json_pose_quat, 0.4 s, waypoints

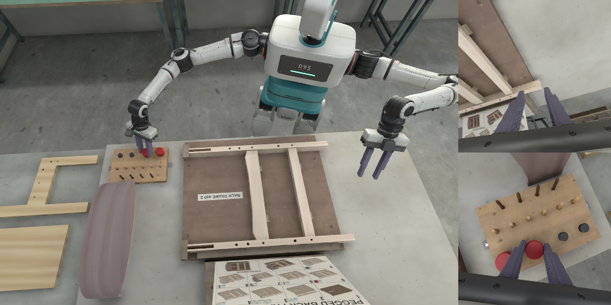R 536 -612 850, 27 -5 -96, -19 -98 0, 39. L 484 309 1058, 50 5 -87, -10 99 0, 43. Base. Camera 982 -70 1911, -46 -13 -88, -28 96 0
{"right": {"position": [0.536, -0.612, 0.850], "rotation": [0.013, 0.986, -0.092, 0.137], "gripper": 0.039}, "left": {"position": [0.484, 0.309, 1.058], "rotation": [0.259, -0.050, 0.965, 0.011], "gripper": 0.043}, "base": [0.000, 0.000, 0.000]}

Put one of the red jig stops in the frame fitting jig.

{"right": {"position": [0.536, -0.612, 0.865], "rotation": [0.011, 0.986, -0.089, 0.141], "gripper": 0.028}, "left": {"position": [0.484, 0.310, 1.058]}}
